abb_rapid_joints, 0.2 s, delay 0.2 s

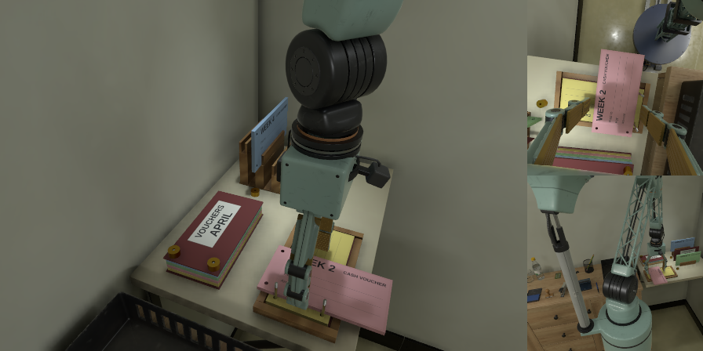R joints 35 39 130 -1 11 145, 504 -333 54, 0 0 -100, -1 100 0, 121. Torso joints 143. Camera 423 61 510, 33 -76 -57, -92 -40 1
MoveAbsJ [35.0,39.3,129.7,-0.7,11.2,145.3], vmax, fine, tool0;
g_MoveTo 120.8;
Set_torso [142.7];

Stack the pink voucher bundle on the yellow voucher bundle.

MoveAbsJ [34.9,40.4,129.8,-0.7,9.9,145.4], vmax, fine, tool0;
g_MoveTo 98.7;
